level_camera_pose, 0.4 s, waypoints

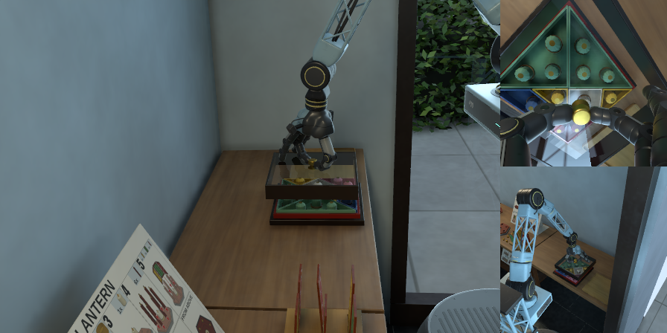R 137 626 1556, -8 99 11, -60 -13 79, 19, tips 0 -25 158, 30 95 176, 0 17 159, -30 105 172. Base. Camera 1551, -2 37 93, 100 6 0
R534657639492599511440487579019t500500500i500500500m500500500r500500500 B500500500

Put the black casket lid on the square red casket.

R537663635493599510440488579004t500513494m500480489r500503498
